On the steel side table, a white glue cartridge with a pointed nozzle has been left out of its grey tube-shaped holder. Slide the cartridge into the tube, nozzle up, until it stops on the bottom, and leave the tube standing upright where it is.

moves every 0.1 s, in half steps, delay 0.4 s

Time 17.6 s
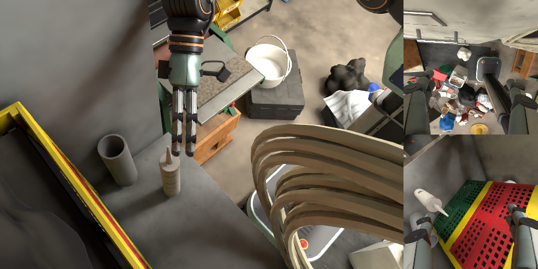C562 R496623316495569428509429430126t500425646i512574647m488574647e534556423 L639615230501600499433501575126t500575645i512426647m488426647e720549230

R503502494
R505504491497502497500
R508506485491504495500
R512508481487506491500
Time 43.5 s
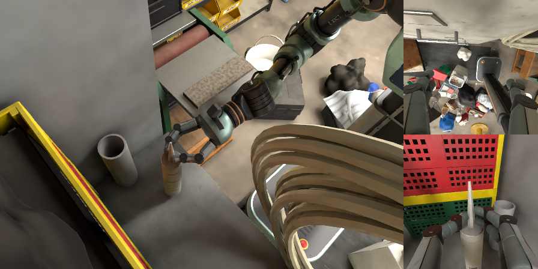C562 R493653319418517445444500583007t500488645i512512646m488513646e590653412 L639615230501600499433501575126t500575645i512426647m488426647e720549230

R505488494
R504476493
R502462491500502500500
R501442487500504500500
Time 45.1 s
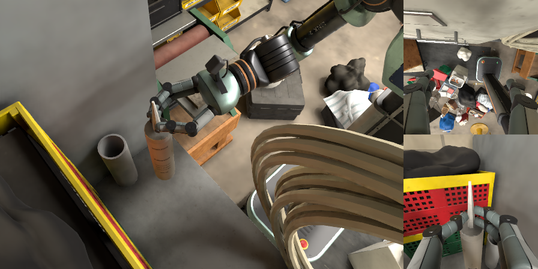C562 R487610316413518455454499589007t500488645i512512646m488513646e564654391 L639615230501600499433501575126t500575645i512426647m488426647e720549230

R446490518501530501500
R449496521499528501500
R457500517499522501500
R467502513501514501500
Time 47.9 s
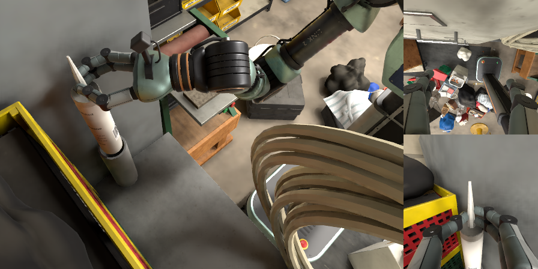C562 R457601327402518498498498600007t500488645i512512646m488513646e550648367 L639615230501600499433501575126t500575645i512426647m488426647e720549230

R506544497
R506562497
R504572498
R504574498
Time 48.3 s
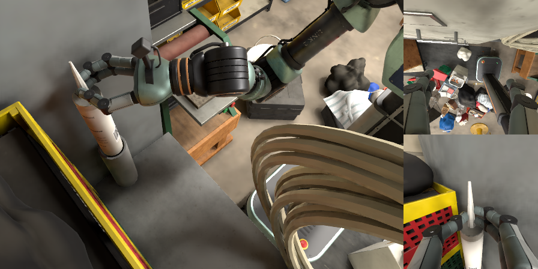C562 R457604327402518498498498600007t500488645i512512646m488513646e552650368 L639615230501600499433501575126t500575645i512426647m488426647e720549230

R504574498497500500500
R506574497m500479490
R506572497
R507572498
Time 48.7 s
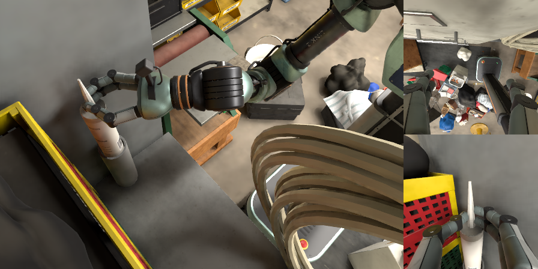C562 R457616327402518498498498600007t500488645i512512646m488513646e558653373 L639615230501600499433501575126t500575645i512426647m488426647e720549230

R506572500
R504570498
R504570498
R506562497
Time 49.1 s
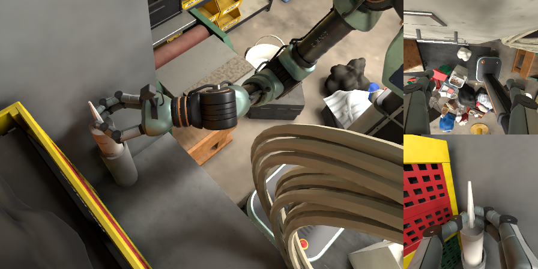C562 R457632327402518498498500600007t500488645i512512646m488513646e566657377 L639615230501600499433501575126t500575645i512426647m488426647e720549230

R506546497
R504530498
R504512498
R504504498
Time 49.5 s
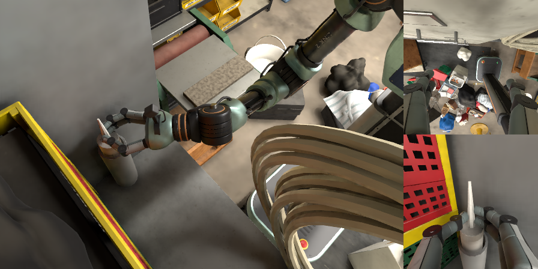C562 R457648327402518498498500600007t500488645i512512646m488513646e572659379 L639615230501600499433501575126t500575645i512426647m488426647e720549230

hold
hold
Rt500512495i500490496m500489496
R504498498t500500501i500499500m500499500
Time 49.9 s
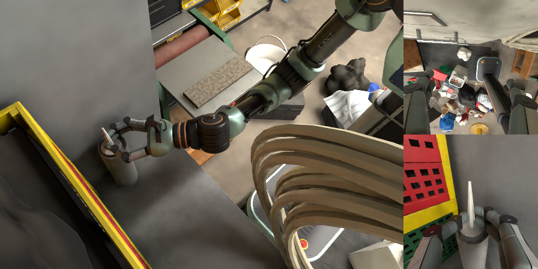C562 R457655327402518498498500600007t500488645i512512646m488513646e574659379 L639615230501600499433501575126t500575645i512426647m488426647e720549230

Rt500499500i500501500m500501500
R504498498t500498500i500503500m500503500
Rt500497499i500504500m500504500
R504498498t500492499i500508499m500508499
Rt500492500i500507500m500507500
R506498500m500505500
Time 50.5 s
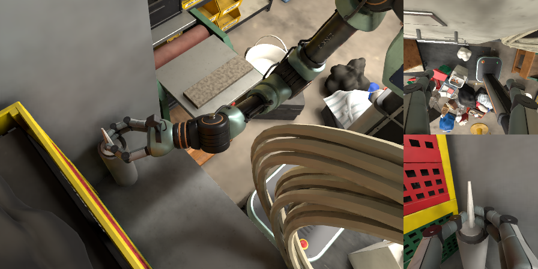C562 R457655327402518498498500600010t500486646i512513647m488514647e574659379 L639615230501600499433501575126t500575645i512426647m488426647e720549230

R524494500500498500500
R547490502500496500500t500496500i500504500m500503500
R564482507500486500500m500503500
R573476512501476501500t500496500i500504500m500503500
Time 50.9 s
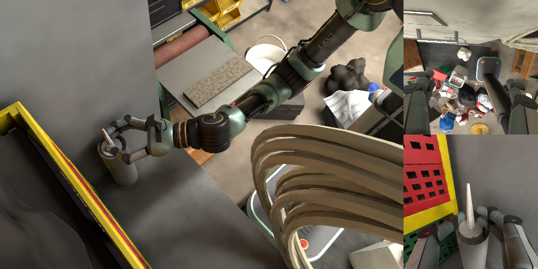C562 R457655327402518498498500600023t500480645i512519646m488520646e574659379 L639615230501600499433501575126t500575645i512426647m488426647e720549230

R574472517501468501500t500495500i500505500m500505500
R566472517500466500500
R559476513500468500500t500495500i500505500m500505500
R548482506500474500500
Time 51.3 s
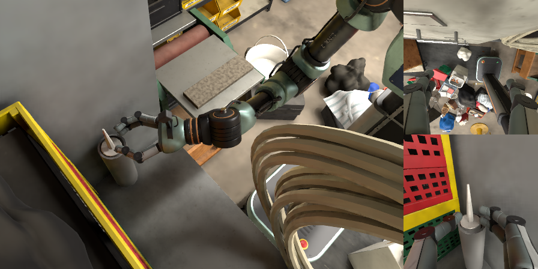C562 R465652328402519493493500600031t500475646i512523646m488523647e579660384 L639615229501600499433501575126t500575645i512426647m488426647e720549230

R531490499500484500500
hold
hold
hold
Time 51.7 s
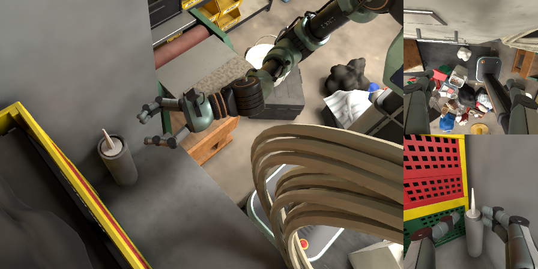C562 R479646332406518470470499595040t500470646i512528646m488528647e580653410 L639615230501600499433501575126t500575645i512426647m488426647e720549230

R504502496
hold
hold
hold
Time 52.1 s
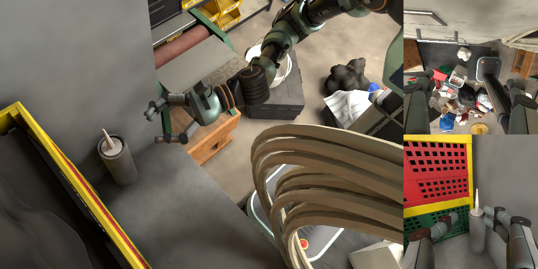C562 R483645332409518464463499593044t500468646i512530646m488530647e578647418 L639615229501600499433501575126t500575645i512426647m488426647e720549230

hold
hold
hold
hold
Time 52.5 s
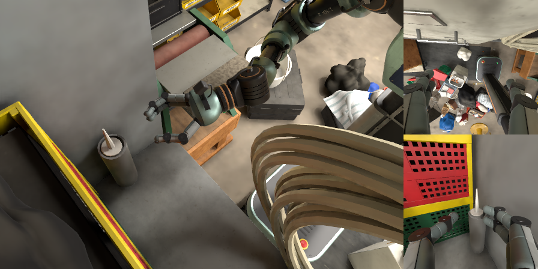C562 R483645332409518464463499593045t500468646i512530646m488530647e578647418 L639615230501600499433501575126t500575645i512426647m488426647e720549230

hold
hold
hold
hold
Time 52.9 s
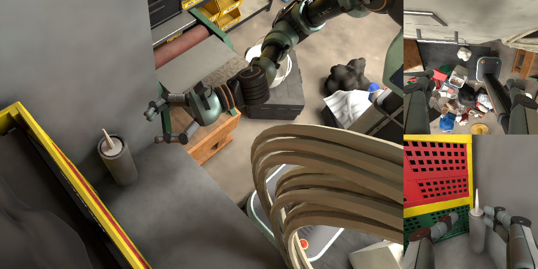C562 R483645332409518464463499593045t500468646i512530646m488530647e578648418 L639615229501600499433501575126t500575645i512426647m488426647e720549230

hold
hold
hold
hold
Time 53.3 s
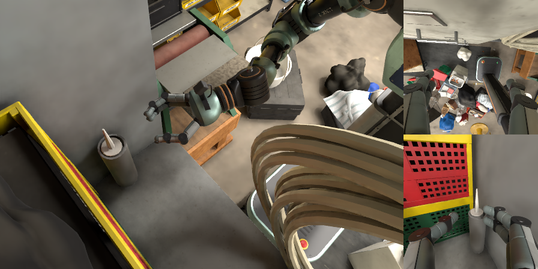C562 R483645332409518464463499593045t500468646i512530646m488530647e578648418 L639615230501600499433501575126t500575645i512426647m488426647e720549230

done
